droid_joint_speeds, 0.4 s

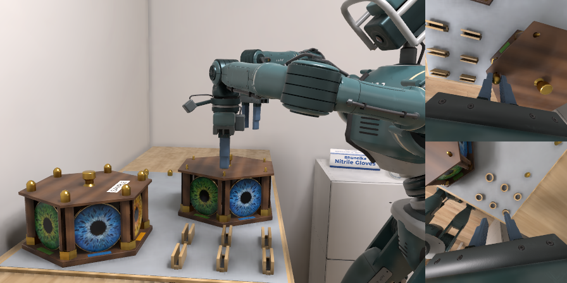R joints 138 61 -125 114 -67 89 4, 389 -291 206, 0 0 -100, 66 -75 0, 36. L joints 101 27 -91 93 -80 94 -118, 470 86 164, 0 0 -100, -7 -100 0, 17. Torso joints 362. Base. Camera 467 1045 373, 3 -99 -17, -100 -4 1

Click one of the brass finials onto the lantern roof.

[0.00, 0.00, 0.00, 0.00, 0.00, 0.00, 0.00, 0.67, -0.02, 0.00, -0.01, 0.01, -0.02, -0.02, 0.01, 1.00, 0.000, 0.000, 0.000, 0.000]
